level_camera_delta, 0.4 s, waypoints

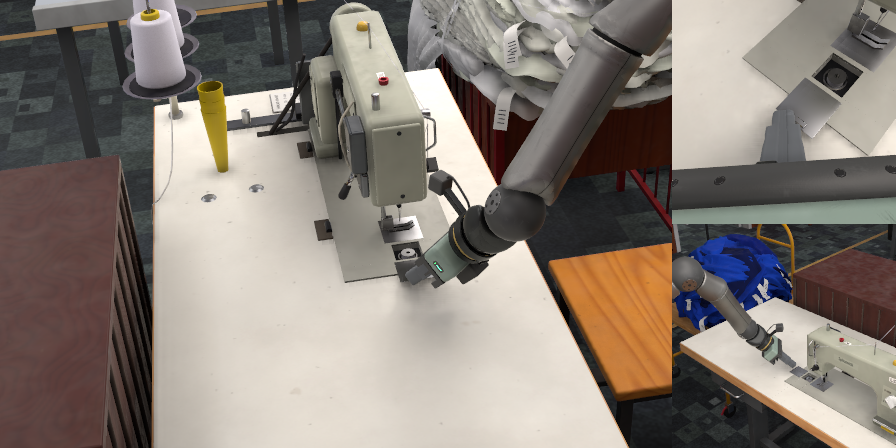R 38 939 1294, -56 71 43, 60 0 80, 0. Camera 961, -4 55 84, 100 8 0

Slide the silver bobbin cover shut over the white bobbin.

R497500531500498500501
